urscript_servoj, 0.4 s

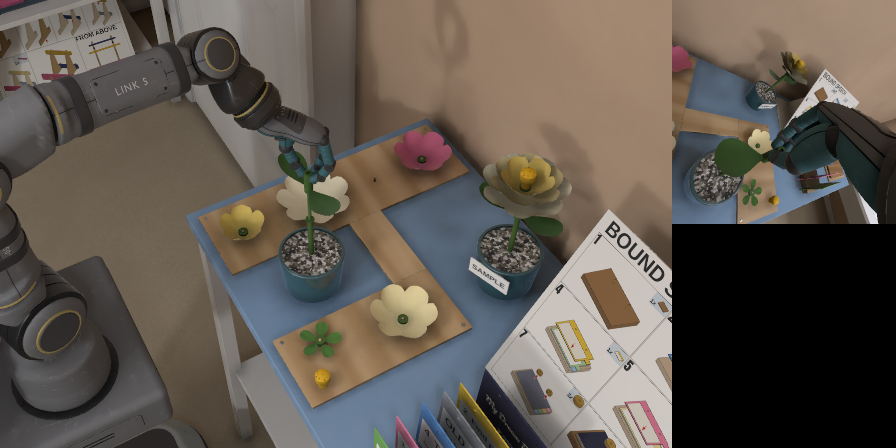R joints -19 -10 -9 108 -37 61 61, 448 -20 1024, 1 -7 -100, 78 -63 5, 3, tips 13 31 103, 17 45 105, 3 48 105. Torso joints 429. Camera 97 -735 1859, 31 56 -77, 87 -49 -1
servoj([-0.3338, -0.1805, -0.1517, 1.8821, -0.6536, 1.0613, 1.0610])
rq_move(245)
set_thumb([0.013, 0.031, 0.103])
set_index([0.017, 0.045, 0.105])
set_middle([0.003, 0.048, 0.105])
set_torso([0.429])

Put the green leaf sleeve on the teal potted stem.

servoj([-0.3147, -0.1554, -0.1399, 2.0359, -0.7191, 0.9172, 1.1884])
rq_move(255)
set_thumb([0.011, 0.036, 0.103])
set_index([0.017, 0.044, 0.104])
set_middle([0.004, 0.044, 0.103])
